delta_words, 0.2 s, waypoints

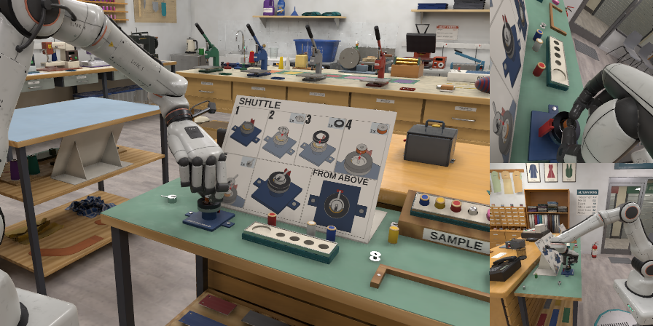R -79 397 935, 5 100 -7, 56 -8 -82, 7, tips 25 46 155, 25 84 157, 9 64 89, -14 61 79, -31 60 72. Camera 447, 1 31 95, 100 -2 0

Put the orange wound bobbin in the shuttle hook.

R left 1 up 17 tipaway 1 open 12t500491500i499510499m500497508r500499505l501498505
